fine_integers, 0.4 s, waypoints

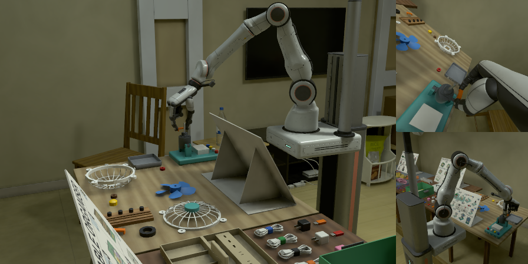R 579 -200 155, 1 1 -100, 100 10 1, 17, tips 21 39 177, 22 91 178, 10 64 89, -15 61 80, -31 59 72. Base. Camera 1085 1624 631, -30 -92 -26, -95 31 -1
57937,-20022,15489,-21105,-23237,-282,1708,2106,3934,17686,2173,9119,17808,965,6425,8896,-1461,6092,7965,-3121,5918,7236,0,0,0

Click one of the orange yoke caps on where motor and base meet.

57531,-20168,11902,-20928,-23276,-165,204,2207,5285,17394,2313,7920,17496,962,6429,8890,-1494,6139,7927,-3057,5910,7237,-1,-12,-3
